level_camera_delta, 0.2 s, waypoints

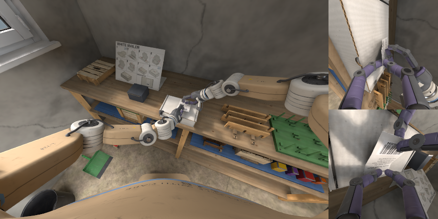R 137 529 469, -50 79 37, -84 -55 4, 4, tips 0 -10 146, 0 11 146. L 107 518 398, 47 43 77, 15 -90 41, 0, tips 0 5 146, 0 -6 146. Base. Head 0 52. Camera 620, 0 79 61, 100 0 0

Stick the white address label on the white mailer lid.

R500507499500500500502t500498501i500500500 L500500500t500488494i500517491 B500500500
